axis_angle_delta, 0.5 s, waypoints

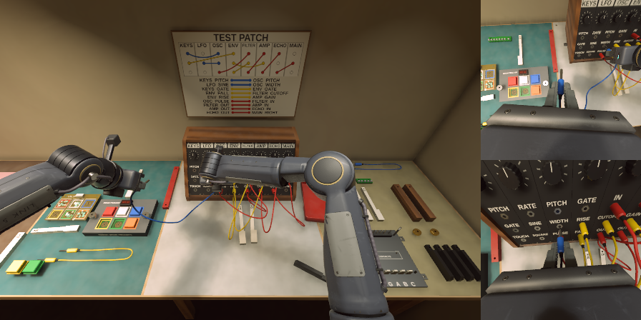R 607 79 122, 48 0 -88, 0 -100 0, 12. L 483 303 260, 52 -10 -85, -18 -98 0, 12. Base. Head 0 42. Camera 57 2 746, 74 0 -67, 0 -100 0

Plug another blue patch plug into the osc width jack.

right position: 1.5 0.0 -0.9; rotation: -0.41 0.35 0.84 0.3; gripper: 0.0
left position: 0.0 0.0 0.0; gripper: 0.0
head: -0.1 0.0
